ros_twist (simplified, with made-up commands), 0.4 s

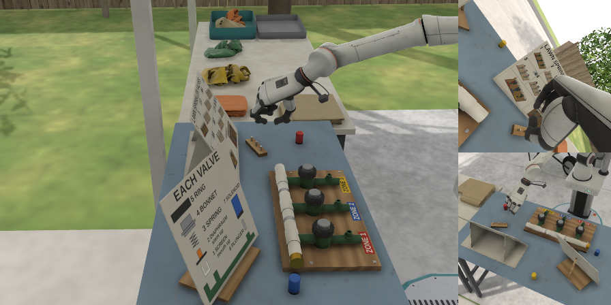R 781 -237 1025, 10 -33 -94, 99 9 7, 8, tips 25 45 155, 25 88 157, 9 62 105, -14 57 94, -31 56 85. Base. Camera 887 1140 1723, 2 -86 -51, -100 -2 -1

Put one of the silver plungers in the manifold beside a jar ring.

twist: {linear: {x: 0.029, y: -0.104, z: -0.041}, angular: {x: -0.08, y: -0.03, z: 0.39}}
gripper: {position: 0.008}
thumb: {thumb_x: 0.000, thumb_y: 0.000, thumb_z: 0.000}
index: {index_x: 0.000, index_y: 0.000, index_z: 0.000}
middle: {middle_x: 0.000, middle_y: 0.000, middle_z: 0.000}
ring: {ring_x: 0.000, ring_y: 0.000, ring_z: 0.000}
little: {little_x: 0.000, little_y: 0.000, little_z: 0.000}
cmd_vel: {linear: {x: 0.000, y: 0.000}, angular: {z: 0.000}}
